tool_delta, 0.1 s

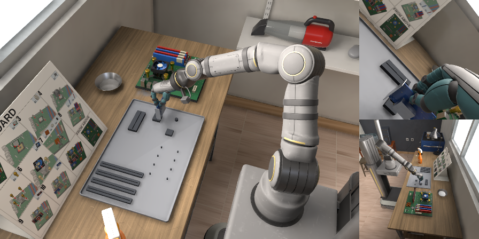R -40 846 799, -7 100 3, -95 -8 29, 0, tips 14 37 103, 20 45 105, 5 44 105. Base. Camera 926, 2 76 65, 100 -3 0

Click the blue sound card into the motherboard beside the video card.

R464442479500500500500t507541467i494476485m498479485 B500500500
